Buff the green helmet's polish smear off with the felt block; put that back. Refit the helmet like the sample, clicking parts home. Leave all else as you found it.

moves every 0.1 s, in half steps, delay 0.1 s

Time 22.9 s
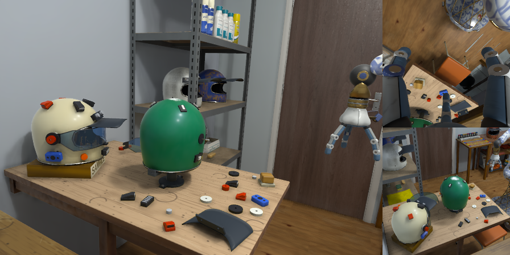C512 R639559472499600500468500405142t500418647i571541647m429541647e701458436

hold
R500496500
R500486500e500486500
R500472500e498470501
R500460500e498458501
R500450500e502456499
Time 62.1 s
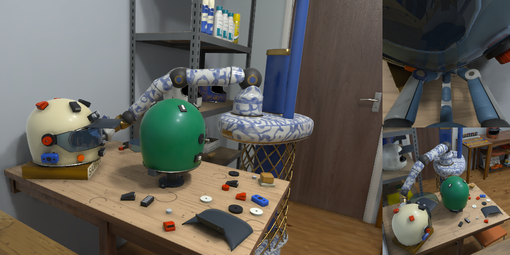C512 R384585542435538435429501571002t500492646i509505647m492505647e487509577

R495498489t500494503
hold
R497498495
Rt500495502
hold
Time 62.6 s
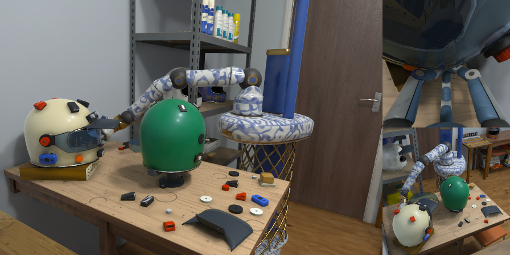C512 R383585541435538434429501571004t500490647i509505647m492505647e487511576

hold
hold
R503498501t500491501i504502500m495502500
R510496506t500484501i509505500m490505500
R517492516t500481500i511506500m489506500
R525492524t500484499
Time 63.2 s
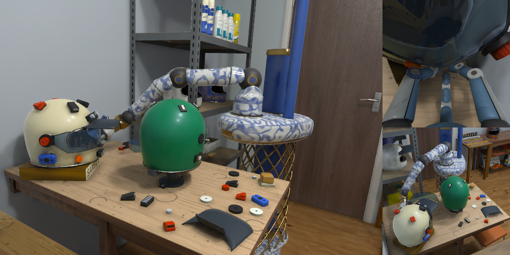C512 R384584542434537434429500571018t500480647i514508647m486508647e487509576

R528492531t500494499
R527492529t500504499e501470511
R519492522t500508500m499501500e500480504
R510496513501500502500
R505498506
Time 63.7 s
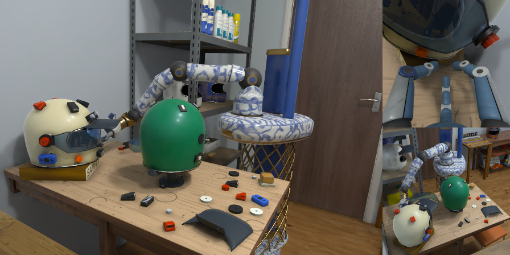C512 R390582548434537434429500571031t500475647i520511647m480511647e487501579

hold
hold
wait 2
R502494513499502494500t500497500i502502500m497501500
R504488527498508486500
R510476548495516476500t500498500m498501500
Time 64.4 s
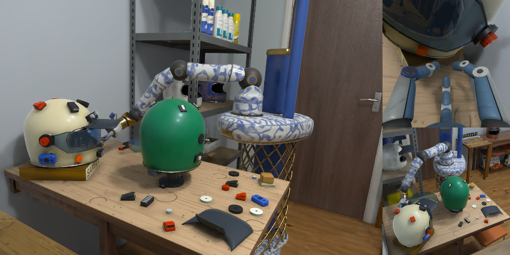C512 R391582550434538435430501571031t500476647i520512647m480512647e488500580

R516468566494524465500
R523466571492528460500
R529466566491532458500
R535472559491534458500
R538476553489536459500
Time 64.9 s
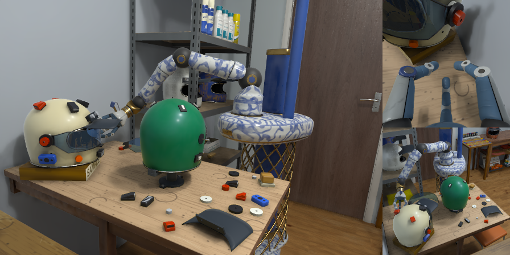C512 R396575566435554446451525583036t500474647i522513647m478513647e491484582

R540482547488538461500
R542488542488540461500
R542494538487540464500
R543498535486542467500e516468482
R541506531487542468500
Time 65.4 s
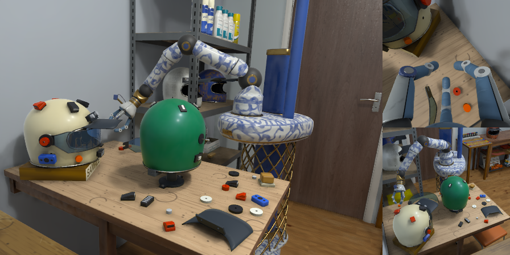C512 R407571579441570460495545589036t500474647i522513647m478513647e496470581

R540510532488544470500
R536516534487546473500
R533522533485546474500
R530528535486546476500
R526534536485548478500
